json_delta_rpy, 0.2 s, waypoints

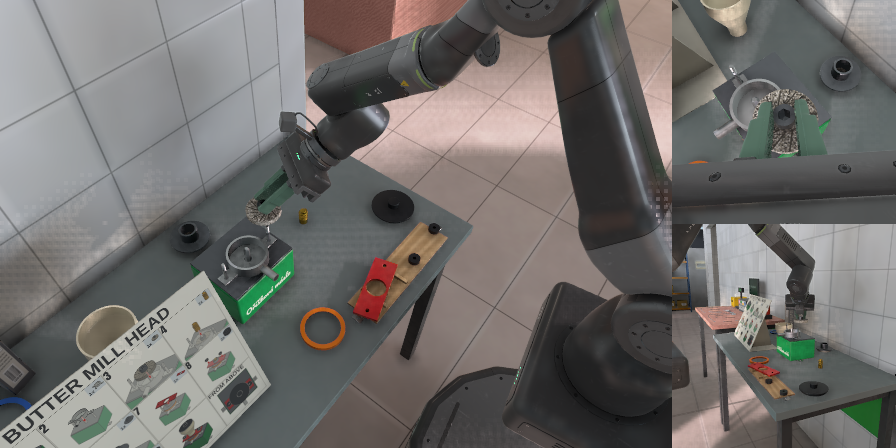R 666 27 195, 49 57 -66, 76 -65 0, 19. Base. Camera 284 482 868, 29 -55 -78, -87 -50 3

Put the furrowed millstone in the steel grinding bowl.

{"arm": {"position": {"x": -0.4, "y": 45.7, "z": -3.8}, "rotation": {"roll": 0.2, "pitch": -0.1, "yaw": -0.8}, "grip": 0.00}, "base": {"forward": 0.3, "left": 0.4, "turn_left": 0.0}}
